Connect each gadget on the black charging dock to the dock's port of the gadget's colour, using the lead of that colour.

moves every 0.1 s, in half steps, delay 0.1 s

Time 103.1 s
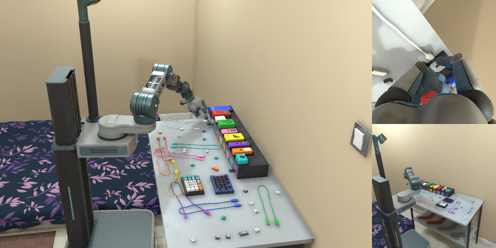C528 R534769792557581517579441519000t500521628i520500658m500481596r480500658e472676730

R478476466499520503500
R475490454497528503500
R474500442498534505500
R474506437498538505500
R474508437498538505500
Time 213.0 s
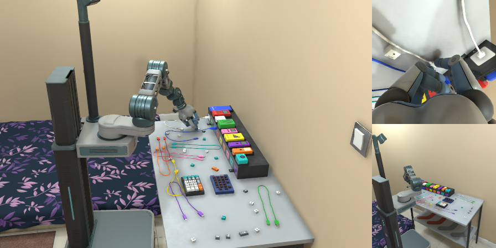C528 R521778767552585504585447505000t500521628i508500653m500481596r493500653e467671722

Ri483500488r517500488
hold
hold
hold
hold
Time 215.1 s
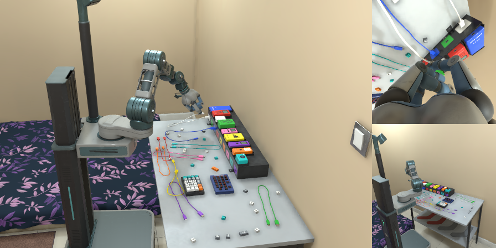C528 R530750756553585509584447513000t500521628i508500652m500481596r493500653e469653702

R534530493501498506500
R517516499
R506504499501500502500
hold
hold
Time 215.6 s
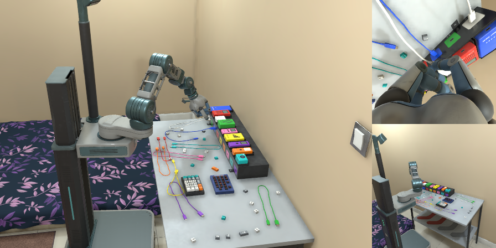C528 R536756755549587509586451514000t500521628i508500652m500481596r493500653e473656703

hold
hold
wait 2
R510500502497500503500
R521502504497500508500
R528502505497502512500
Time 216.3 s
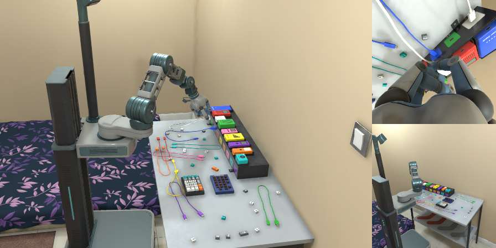C528 R538756755546588508587453515000t500521628i508500652m500481596r493500653e475656703

R528502505499502512500
R522500505499500507500
R515500504498500505500
R512500501
R509502500500500500500
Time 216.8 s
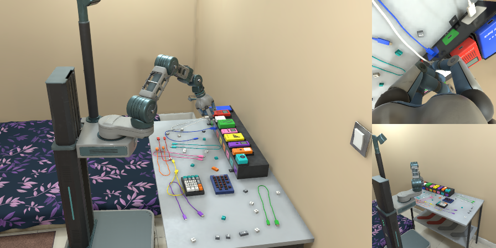C528 R543756756540592506590460515000t500521628i508500652m500481596r493500653e480658705

R507500501502500495500
R504500500501500493500
R500502500500500491500
R498502501502500490500i483500488r517500488
R497502499503500488500
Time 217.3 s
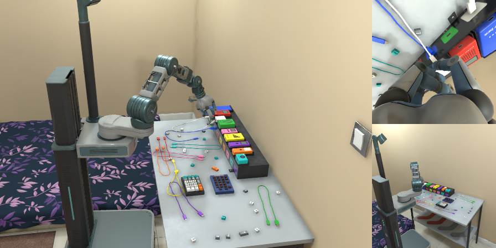C528 R544756757546589507588454514000t500521628i507500652m500481596r494500652e479659705

R499502498501500488500e488508499
hold
hold
R500502500
hold
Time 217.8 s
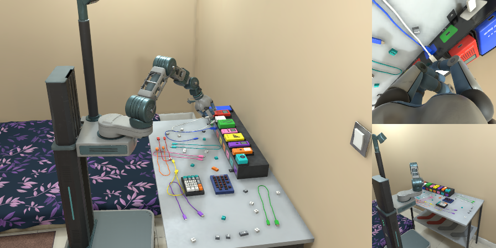C528 R544757757550586507585449514000t500521628i507500652m500481596r494500652e477660705

R499496498i507500505r493500504
R500498500i513500506r486500505
Rr487500505
hold
Ri504500501
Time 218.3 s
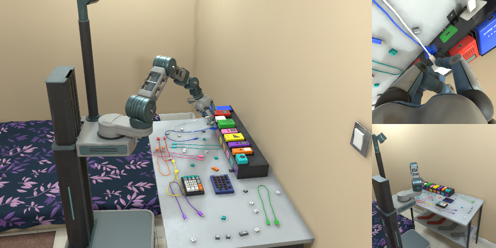C528 R544756757550586507585449514000t500521628i518500657m500481596r482500657e477660705

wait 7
R500502500
hold
hold
hold
R496504500503504488500
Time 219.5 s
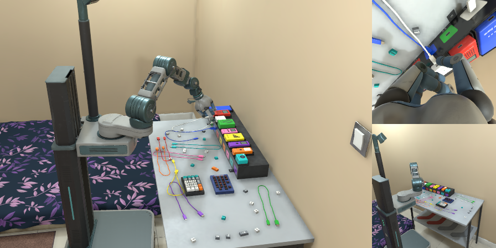C528 R544757757550586507585449514000t500521628i520500658m500481596r480500658e477660705

R491508500507508477500
R487510501507510471500
R488510503506510469500
R486512504506510469500
R486512504505510467500
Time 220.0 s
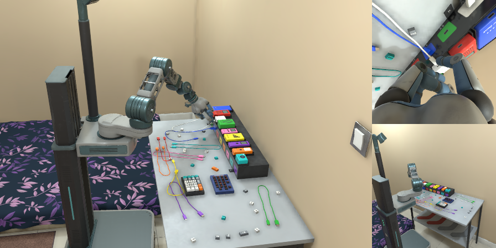C528 R542759757568573507573432505000t500521628i520500658m500481596r480500658e470664711

R488512503505512467500
R491512504505512467500
R493510503504510470500
R495510502502508475500
R499512503502504484500
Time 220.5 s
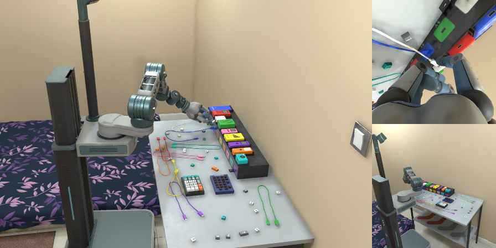C528 R541761758586551502551414496000t500521628i520500658m500481596r480500658e462678723

R503516501
R508516499
R509512500
R507508501
hold
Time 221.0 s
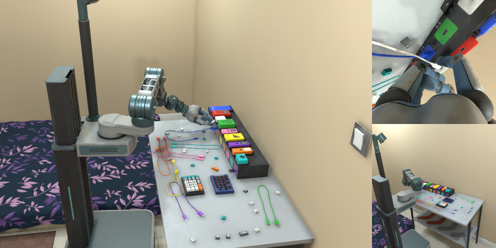C528 R542764758588547501547412495000t500521628i520500658m500481596r480500658e462682725

hold
hold
Ri491500500r509500500
hold
hold
Ri493500499r507500499
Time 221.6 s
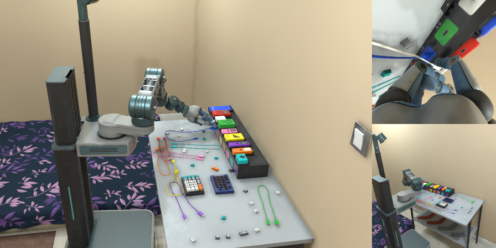C528 R542765758588547501547412495000t500521628i514500659m500481596r486500659e463682725

Ri489500497r511500497
R500500500i488500497r512500497
Ri486500495r514500494
Ri483500492r518500491
Ri484500491r517500491
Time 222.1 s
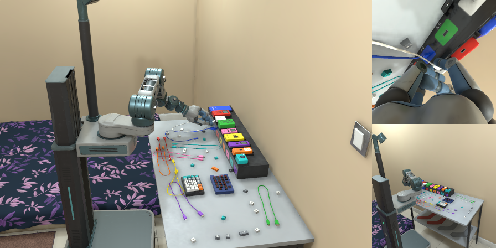C528 R542765758588547502547412495000t500521628i513500660m500481596r486500661e463682725

Ri486500492
hold
hold
R493502499
R487502495499500503500
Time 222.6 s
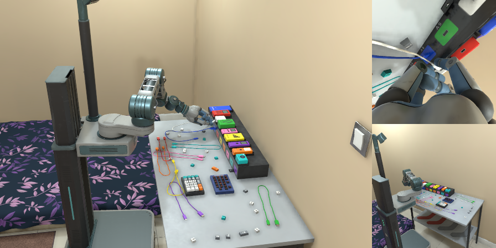C528 R542765758588547502547412495000t500521628i513500660m500481596r487500660e462682725

R489494490498496514500
R494484483497492523500e515442450
R498478477496490530500
R500476476495488533500
R501472478493488534500
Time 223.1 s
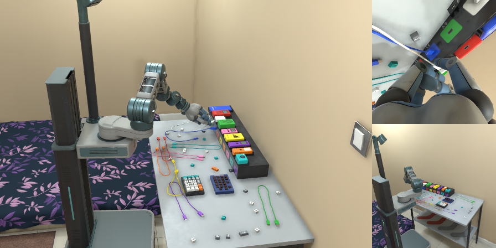C528 R539761754577564506564423501000t500521628i513500660m500481596r487500660e466668713

R501474478493488534500
R502474479493488534500
R503476477493488534500
R503476477491488533500
R503476477491488533500
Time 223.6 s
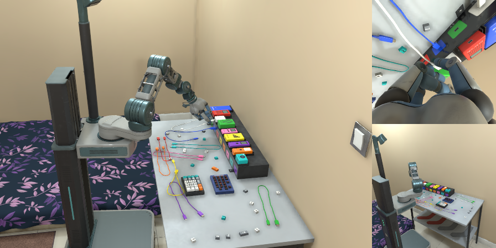C528 R539755748554584508583445514000t500521628i513500660m500481596r487500660e472656699

R501478482491490528500
R502482486493492523500
R501488493495494513500
hold
R500500500501500502500
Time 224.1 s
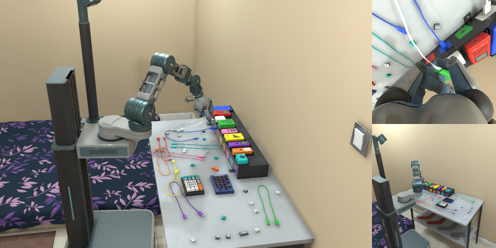C528 R539752745539592506589461522000t500521628i513500660m500481596r487500660e476653694

hold
hold
hold
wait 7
R498510516502502499500
R496520535504502498500
